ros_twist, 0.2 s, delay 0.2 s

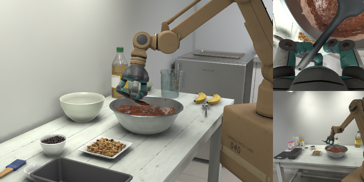R 611 -118 159, 25 26 -93, -74 67 -2, 25, tips 0 -24 109, 20 11 109, -19 11 108. Camera 1008 1111 509, -31 -92 -25, -95 32 2

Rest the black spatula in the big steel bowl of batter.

twist: {linear: {x: -0.002, y: -0.002, z: -0.005}, angular: {x: 0.00, y: 0.00, z: 0.00}}
gripper: {position: 0.010}
thumb: {thumb_x: 0.000, thumb_y: 0.000, thumb_z: 0.000}
index: {index_x: 0.000, index_y: 0.000, index_z: 0.000}
middle: {middle_x: 0.000, middle_y: 0.000, middle_z: 0.000}
